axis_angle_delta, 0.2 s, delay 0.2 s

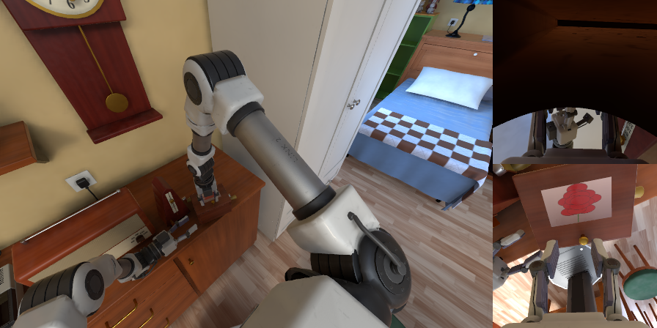R 549 -273 136, 6 -3 -100, -41 -91 1, 44. L 559 -170 59, 9 -99 -8, 100 9 0, 44. Camera 115 -60 779, 52 -50 -69, -70 -72 0

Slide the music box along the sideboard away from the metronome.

right position: 0.1 4.0 -0.5; rotation: -0.06 -0.09 -0.99 16.7
left position: -0.8 3.9 2.3; rotation: 0.57 -0.52 -0.63 8.7
